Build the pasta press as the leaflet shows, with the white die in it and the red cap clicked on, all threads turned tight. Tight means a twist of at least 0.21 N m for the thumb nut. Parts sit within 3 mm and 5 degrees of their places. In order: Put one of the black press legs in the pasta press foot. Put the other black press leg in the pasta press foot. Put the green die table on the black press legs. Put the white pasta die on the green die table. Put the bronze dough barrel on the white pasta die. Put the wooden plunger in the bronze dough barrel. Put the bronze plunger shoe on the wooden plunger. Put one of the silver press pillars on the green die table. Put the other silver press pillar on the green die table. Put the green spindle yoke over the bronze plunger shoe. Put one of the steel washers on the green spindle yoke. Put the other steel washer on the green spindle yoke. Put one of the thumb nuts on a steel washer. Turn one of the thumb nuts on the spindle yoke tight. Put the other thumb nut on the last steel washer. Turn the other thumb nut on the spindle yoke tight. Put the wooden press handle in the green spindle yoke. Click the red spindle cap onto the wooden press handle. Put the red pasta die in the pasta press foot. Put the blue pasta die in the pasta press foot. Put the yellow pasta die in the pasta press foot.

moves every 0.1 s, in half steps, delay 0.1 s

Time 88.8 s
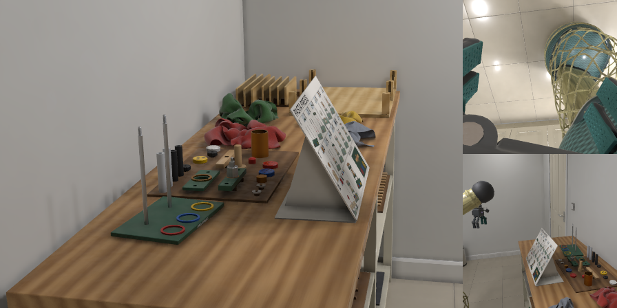C516 R644590619500600501562500579112e650514737

hold
B502500503
B505500511
B510500521
B516500531
R498500498 B522501542
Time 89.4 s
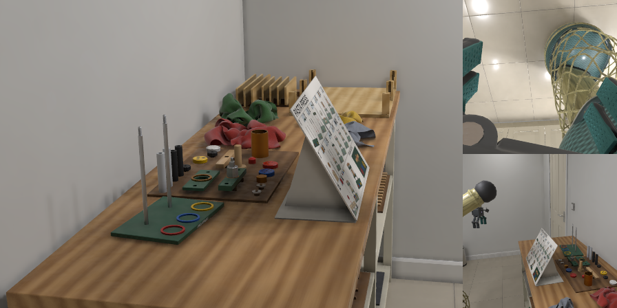C516 R644589616499600501557500582112e643514735

B526501551
B530502558
B534502566
R500502500 B536502569
B539503574
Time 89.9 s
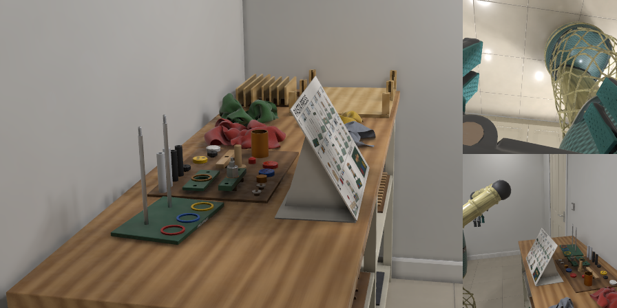C516 R643590603499600501537500593112e615514718

R502500498 B541503578
B541503578
B541503578
B539503576
B538503574
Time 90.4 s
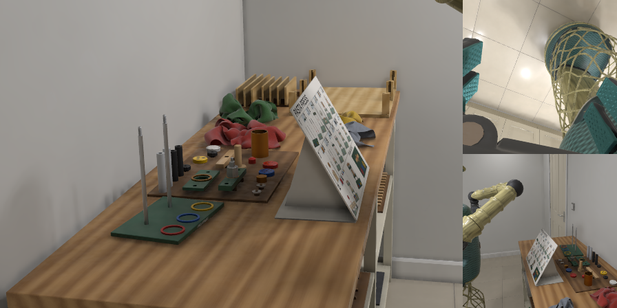C516 R647590587499600501508500600112e587514689

B536503569
B533502561
B530502555
B525502548
B520501538
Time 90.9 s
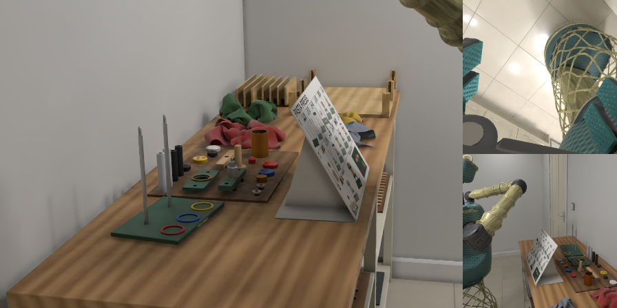C516 R653590576499600500485499599112e571514661

R500500500 B515501527
B509501519
B504501509
R502498501
hold
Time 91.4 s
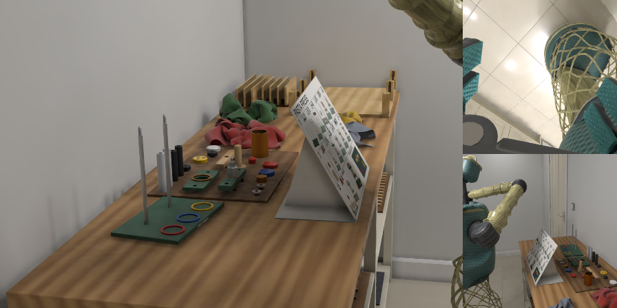C516 R654590573499600500479499598112e568514654

hold
hold
B500500500 E494500
E474502
E443504
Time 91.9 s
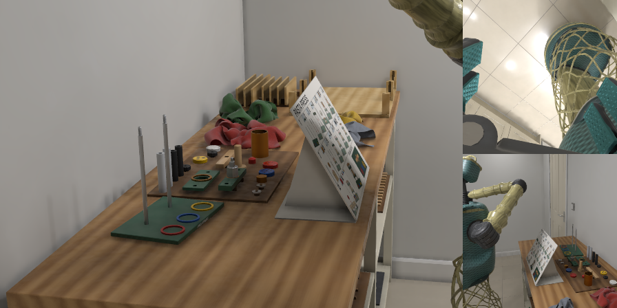C516 R654590573499600500479500598112e567513654

E409507
E381508
E363510
E358510
E366509
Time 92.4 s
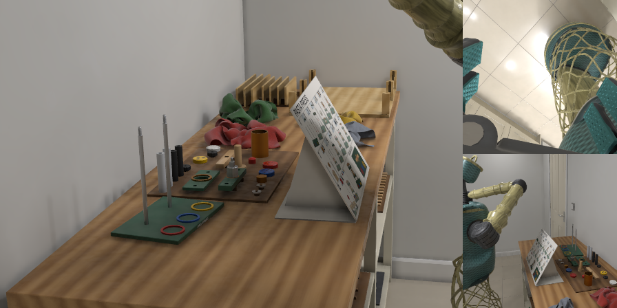C516 R654590573499600500479500598112e567513654

E386508
E417506
hold
hold
hold
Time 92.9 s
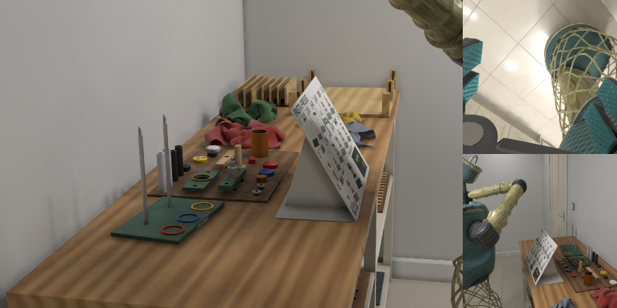C516 R654590573499600500479500598112e568513654

hold
hold
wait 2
R489480514501498502500
R473464529499496503494
R450472555498492505500e461488561
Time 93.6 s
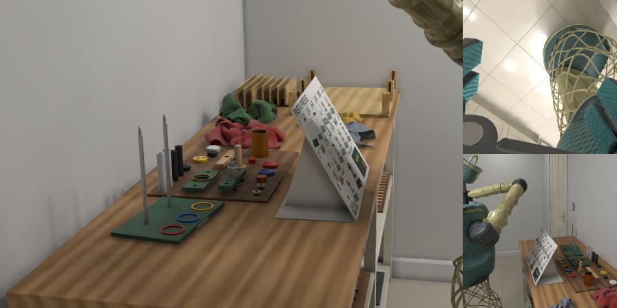C516 R652586576498600500478500597111e566511658

R431490576499490507490e447498578
R424498581499488507500e445500589
R424500581499488507496e447502593
R424500581499488507500e450504596
R424500581499488507495e454504601
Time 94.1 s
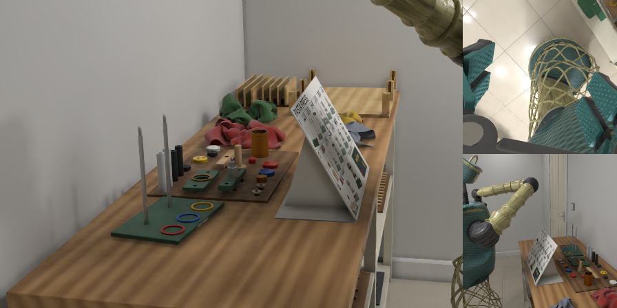C516 R631584597492600497467501594096e550511682

R424500581500488509500e459508601
R425498583500488509496e461510606
R424498581499490507500e464514614
R424500581499490507496e470518616
R424500581499488507500e477522617
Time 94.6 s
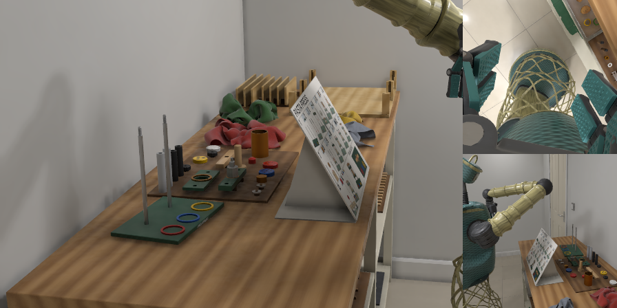C516 R610584619486599493457501590082e539515712

R426498580499488507495e479526623
R424498581497488508500e486532628
R424500581498488510496e491534630
R425500583499488507500e500538631
R426498580499490507495e507540632
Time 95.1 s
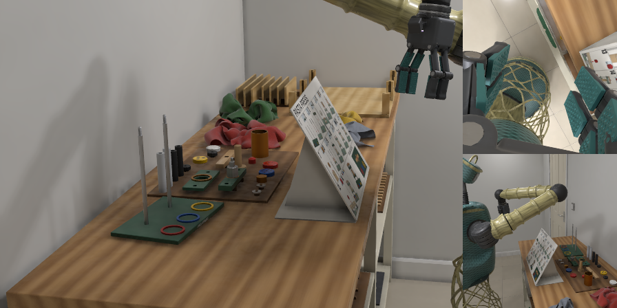C516 R589584640482598488446500584073e534525748

R425498578497490508500e516544633
R424500581497488508496e524548636
R424498581497488508500e532550634
R424498581497488508495e541552628
R426498580497490508500e547554623
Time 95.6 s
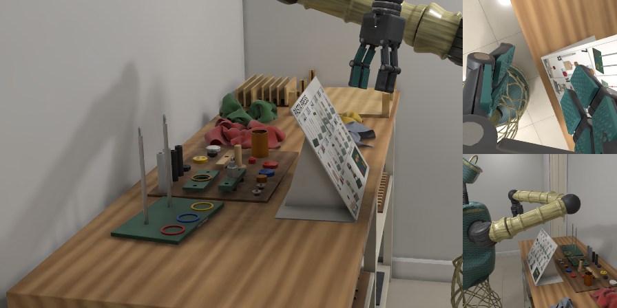C516 R567584662477596481437500578057e540539785

R426500580496490506496e557550617
R425500578496488506500e562552613
R425498578497488508496e565550605
R425498578495490509500e569548594
R425498578494490507495e572546584
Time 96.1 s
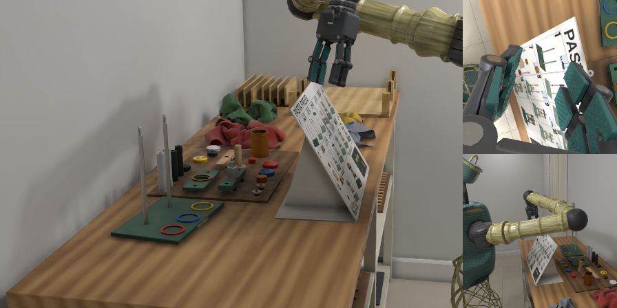C516 R546583683475593474429500571049e557553816

R426498580496490506500e571542578
R428498579496488506496
R427498578496488506500
R427500578494490507495
R426500580494490507500e558532542
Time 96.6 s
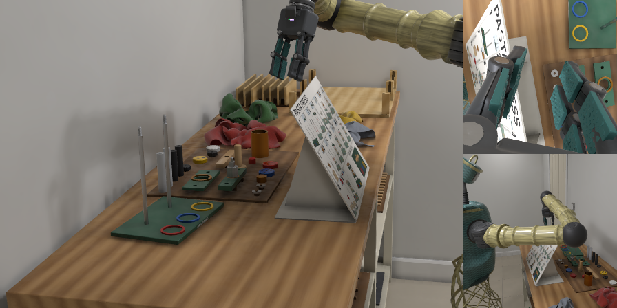C516 R525583705474591467422500562034e575562835

R426500580494490507497
R425508578493490505500
R429514577495488504500
R429524577496488506500
R430534574494490507500
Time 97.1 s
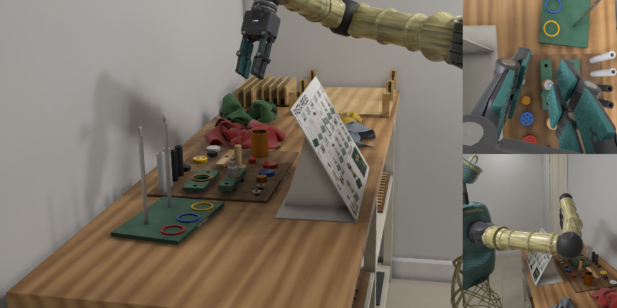C516 R504587726475588459415500553031e588568843

R433544571493492505500
R433550571495492504500
R434550568495490504500e512520508
R436552567495490504500e506520504
R436552569495492504500e503514501
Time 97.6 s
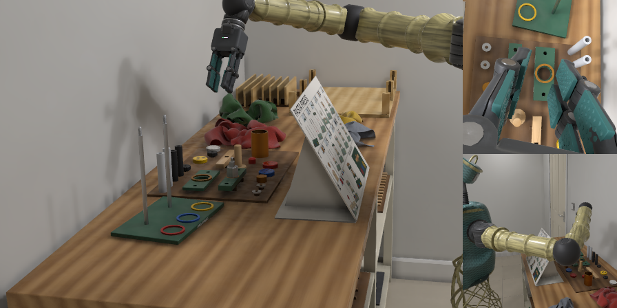C516 R485600745477584451410501544031e592573846

R436552569495492504500e498514501
R436552567495490504500
R436552567495490504500
R436552569495492504500
R442548562495492504500
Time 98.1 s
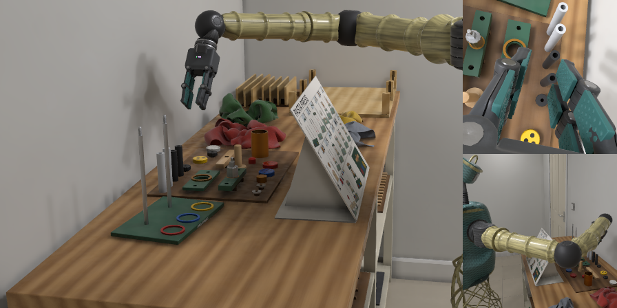C516 R467615764479581444406500535031e589576844

R462530538
hold
hold
R504494494
R501496493500500500500
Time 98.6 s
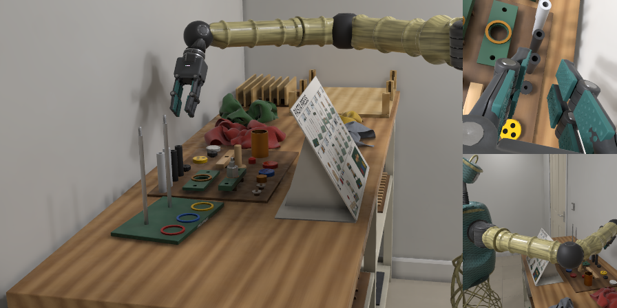C516 R462619770480580443406500533031e587577843

hold
R494508501500498500500
R480528515498496501500
R478536519498496501500
R487528510
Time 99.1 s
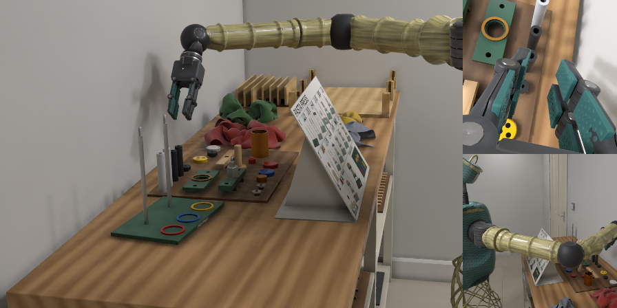C516 R458623772481579441405500531031e584578841

R498514505
hold
hold
hold
hold
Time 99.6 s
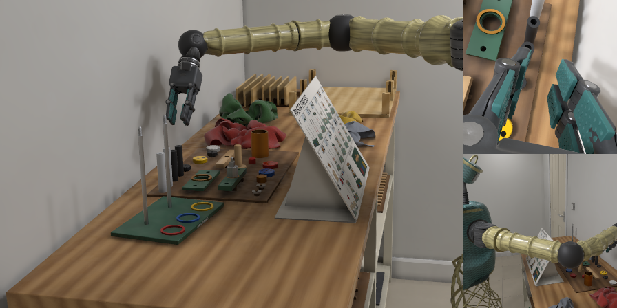C516 R458625773481579441405500531031e584579841

hold
hold
R502496495
R504496494
R503496497e500506500
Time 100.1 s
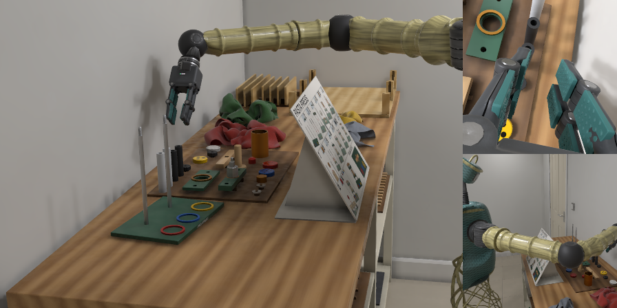C516 R458625772481579441405500531031e584579841

Re500506500
hold
R501500497
R506514493
R513532485
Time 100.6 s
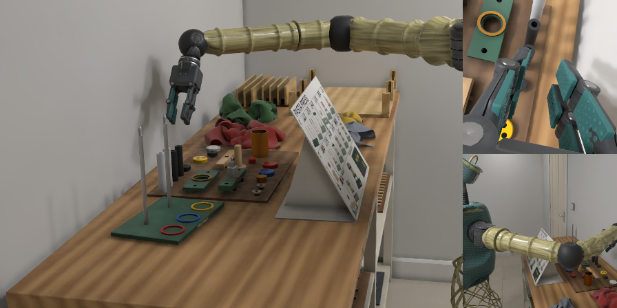C516 R459626771481579441405500531031e584580842

R516542478502498499500
R515544474
R505544472
R495542469
R490540467e482516488
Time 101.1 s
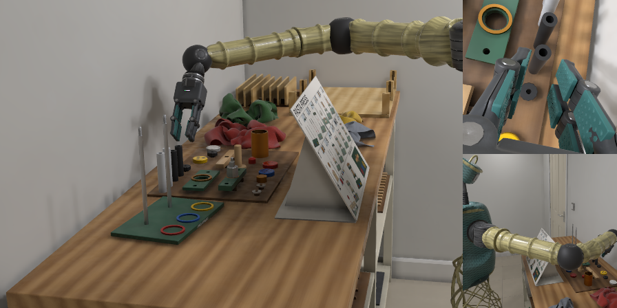C516 R461638765482579442405500530031e583582841

R490542467e481522486
R490540467
R491538469
R493530475
R497518484
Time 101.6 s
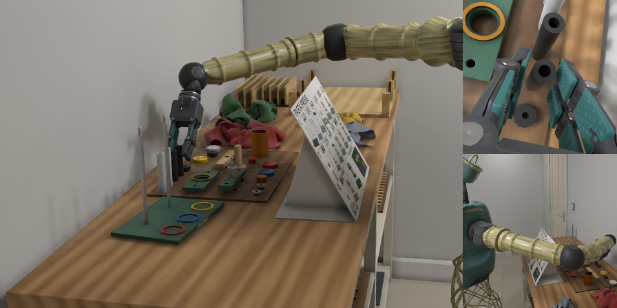C516 R458649757482579442405500530031e578586837

R499506494
hold
hold
R499498498500500500478
hold
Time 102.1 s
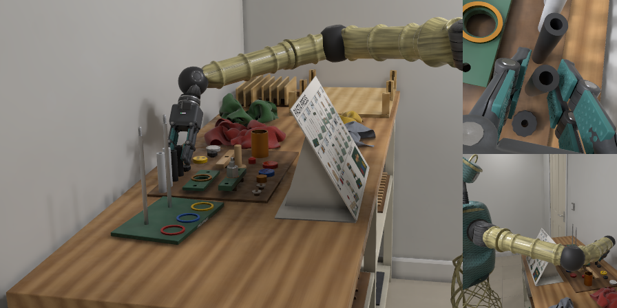C516 R458650756482579442405500530025e578586837

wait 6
R500500500
hold
hold
hold
Re498486501
Re493476499
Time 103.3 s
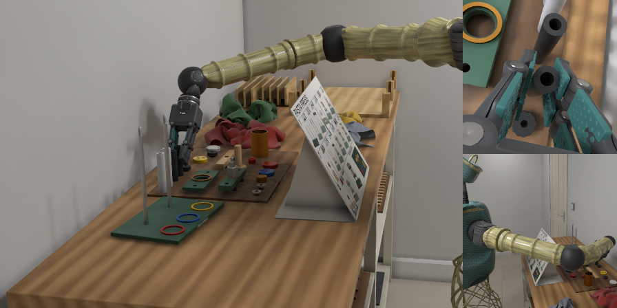C516 R458650756482579441405500530020e578585837

Re498474501
Re495476498
Re495476498
Re495472498
Re495476498
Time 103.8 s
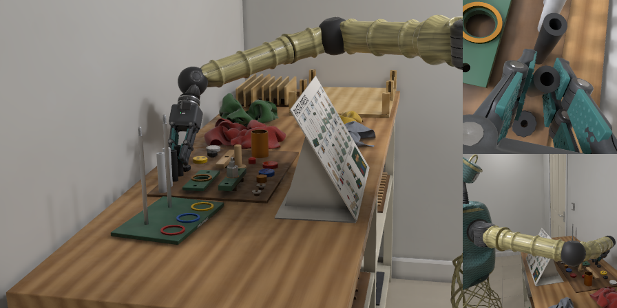C516 R458650756482579441405501530020e577578836

Re495476498
hold
hold
hold
hold
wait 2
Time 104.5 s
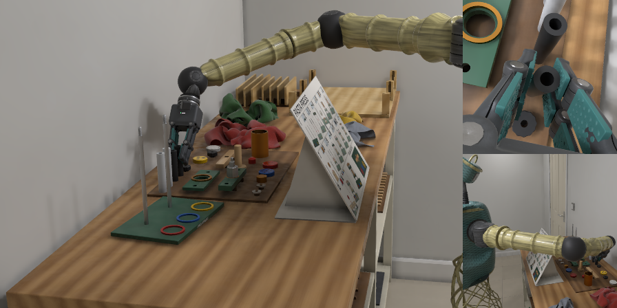C516 R458650756482579442405500530020e576576836

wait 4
R500482500
R500460500
R499430498
R500408496
R496400482500502500500
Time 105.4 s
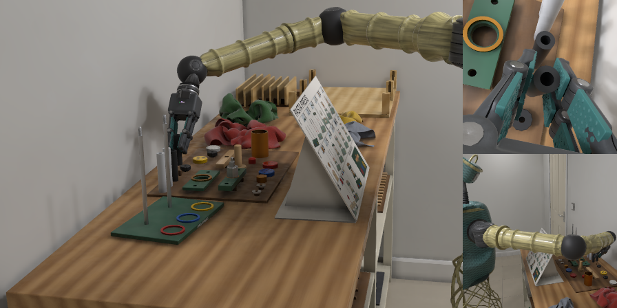C516 R458637756482579442405500530020e577571837

R489402465500506500500e493476494
R476420441502510499500e474478481
R469440420499514498500
R464450407500518500500
R464456407501518502500
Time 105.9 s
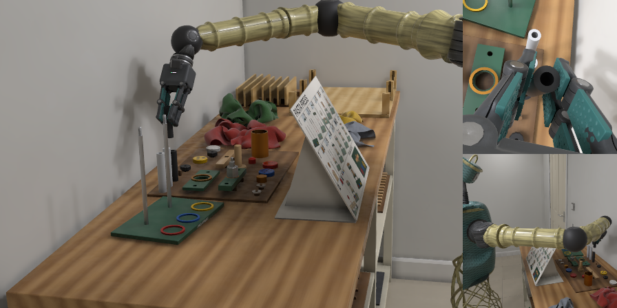C516 R451617739476580445409501541020e570564831

R466454406501518502500e450474456
R466454406500518500500
R467456405500518500500
R474456405500518500500
R482456403501518502500e461462450
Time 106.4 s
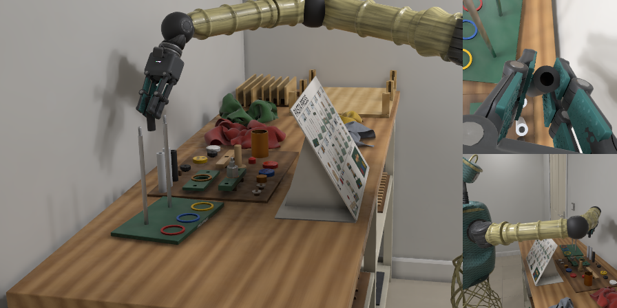C516 R443605714467580450417500555020e557554817

R489458400501518502500e462462447
R495458398501518502500e461456441
R499460398500518500500e466454441
R502460399500518500500e466454436
R505458397500518500500e469452433
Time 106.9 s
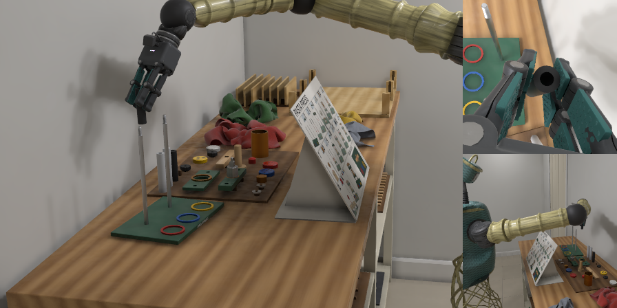C516 R442594687458580457428500569020e547543800

R505460397500518500500e471450428
R504464400500518500500e472454425
R504476415501514502500e476464434
R503492437501510502500e483476451
R502504469500506500500e491490474
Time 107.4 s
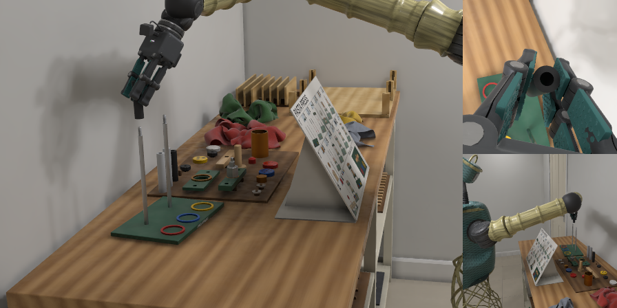C516 R444586663452580464438499579020e541532782

R500510491
R500506500
hold
hold
hold
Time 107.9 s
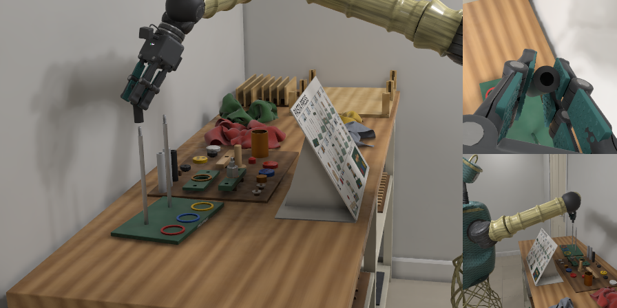C516 R444588662452580464439499579020e540532780

R502500499498500501500
R501504502495500504500
R500506504493500509500
R502508504491500510500
R502508504491500510500
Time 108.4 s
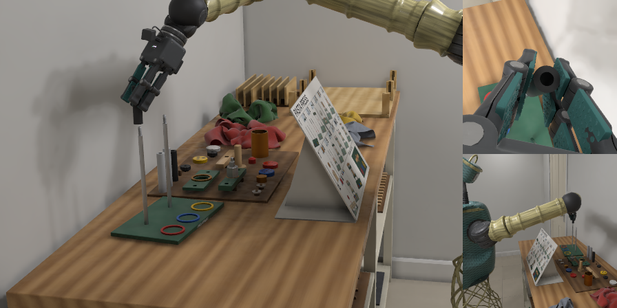C516 R444589662448575460439500579020e541533784

R503508501494500507500
R502508499
R500510500
R500512500
R500516500
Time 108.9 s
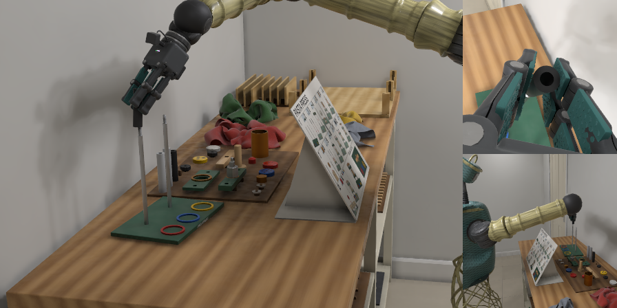C516 R444591663445572458439500579020e542534786

R499502498500500500500
hold
hold
R500502500
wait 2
R499496498505500496500
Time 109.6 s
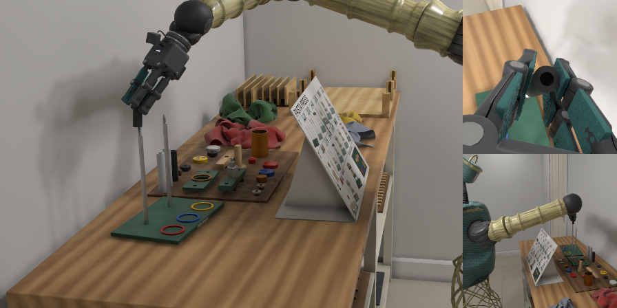C516 R444590663445572458439500579020e542534786

R500490496509500492500
R501490493510500489500
R501492493510500489500
R501496497508500492500
hold
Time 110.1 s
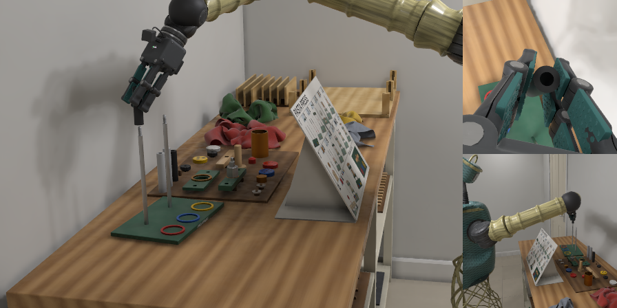C516 R444589662451579464439499579020e541531780

hold
hold
hold
R501502497498500501500
R502506499
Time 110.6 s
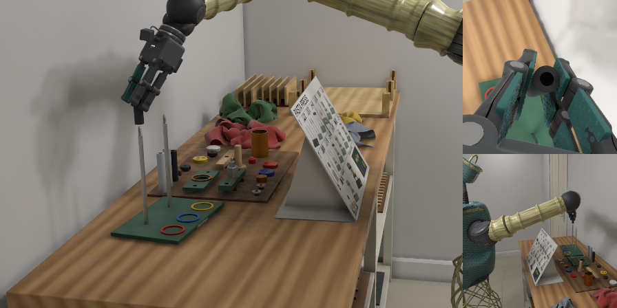C516 R444589662451580464439499579020e541531780

R502510499
R502510499
R501510497
R502510499
R502510499
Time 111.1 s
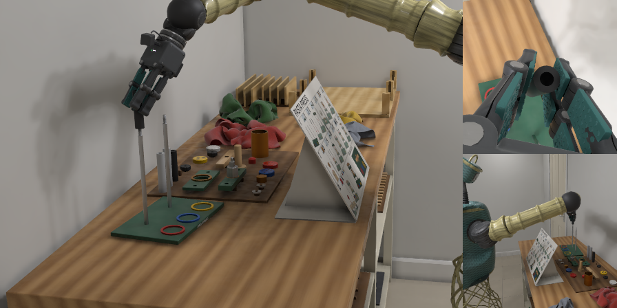C516 R444592662451579464439499579020e540532781

R502508499
R499508498
R499510498
R502510499e497510503
R502508499
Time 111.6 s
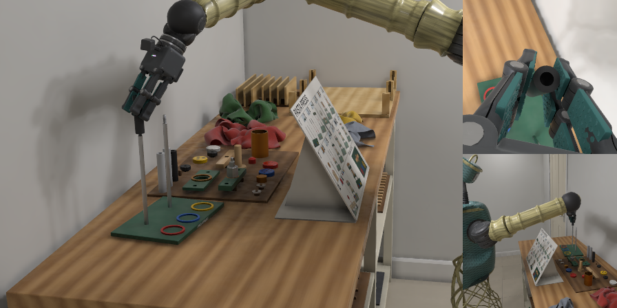C516 R444595662451579464439499579020e540533781

R500508500
R500508500
hold
hold
hold
R502522499
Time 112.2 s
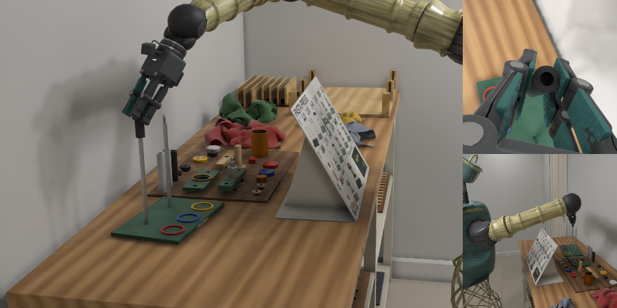C516 R444596662451579463439499579020e540534781

R502548499
R502562499e491526500
R500560500e491528500
R500560500e490528498
R502560499
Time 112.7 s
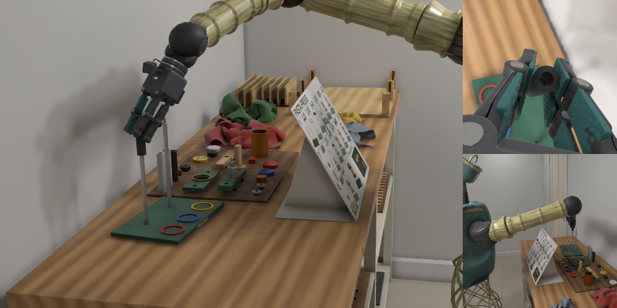C516 R444610662451579464439499579020e537540780

R501562497
R502560499
R502562499e492526497
R502558499e489534496
R500560500
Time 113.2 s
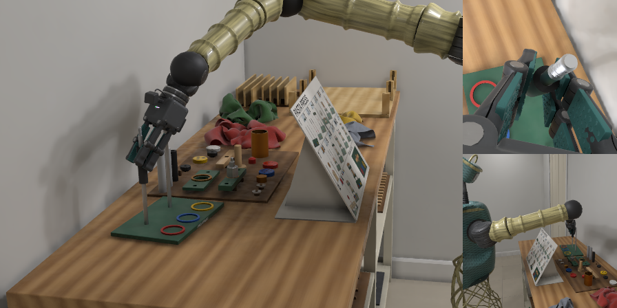C516 R444627662451579464439499579020e535547779

R500560500
R502560499
R502558499e491532493
R500550500
R500540500
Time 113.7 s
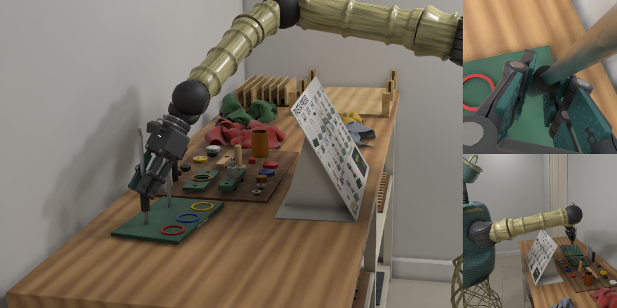C516 R444643662451579464439499579020e533555777

R502524499
R502516499
hold
hold
hold
